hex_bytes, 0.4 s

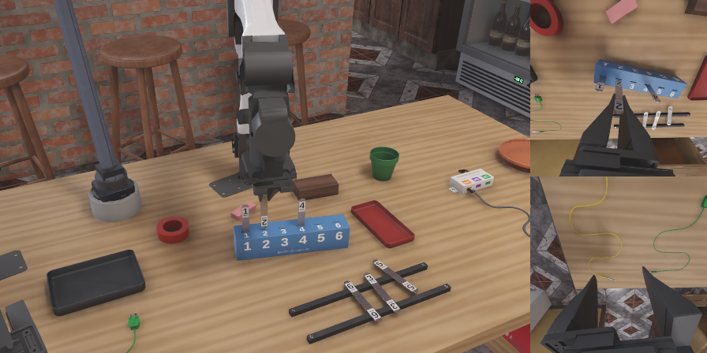R -335 520 416, 1 100 0, 81 -1 58, 75. L -5 516 771, 1 100 -5, 98 0 18, 12. Camera 641, 0 53 85, 100 1 0

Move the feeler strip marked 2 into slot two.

8008008008008008000007F87FF87C7F8876800E38
